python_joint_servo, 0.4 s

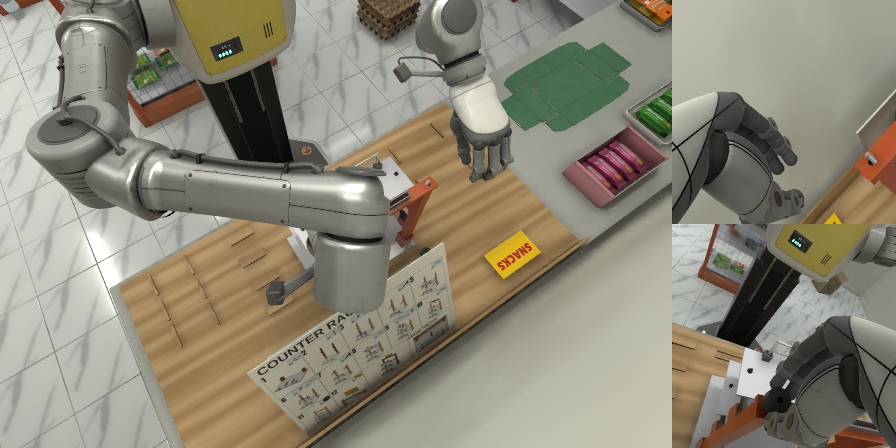R joints 99 37 -76 63 137 -110 -107, 645 -112 1135, 0 -1 -100, -95 33 0, 21, tips 15 31 134, 26 69 135, 7 68 135, -11 44 70. L joints 118 69 -121 126 39 -49 93, 674 183 1152, 30 8 -95, -94 23 -27, 24, tips 15 -30 134, 25 -70 135, 7 -70 136, -12 -71 132. Torso joints 733. Base. Camera 832 -191 1701, -33 19 -92, 54 84 -2
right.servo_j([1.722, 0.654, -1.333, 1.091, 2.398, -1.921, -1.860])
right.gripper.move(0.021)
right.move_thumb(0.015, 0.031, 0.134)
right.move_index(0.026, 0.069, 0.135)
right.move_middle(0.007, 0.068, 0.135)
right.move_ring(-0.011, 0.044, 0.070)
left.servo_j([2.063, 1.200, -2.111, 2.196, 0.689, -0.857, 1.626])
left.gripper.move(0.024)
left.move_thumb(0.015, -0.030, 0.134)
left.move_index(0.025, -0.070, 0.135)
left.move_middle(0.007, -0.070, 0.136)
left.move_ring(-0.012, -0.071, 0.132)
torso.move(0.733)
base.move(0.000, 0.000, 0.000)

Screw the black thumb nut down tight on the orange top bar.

right.servo_j([1.746, 0.894, -1.436, 1.384, 2.484, -1.380, -1.261])
right.gripper.move(0.005)
right.move_thumb(0.016, 0.044, 0.131)
right.move_index(0.025, 0.062, 0.133)
right.move_middle(0.007, 0.062, 0.133)
right.move_ring(-0.011, 0.044, 0.065)
left.servo_j([2.065, 1.201, -2.111, 2.196, 0.692, -0.857, 1.624])
left.move_thumb(0.016, -0.030, 0.134)
left.move_index(0.025, -0.070, 0.136)
left.move_middle(0.007, -0.071, 0.136)
torso.move(0.732)
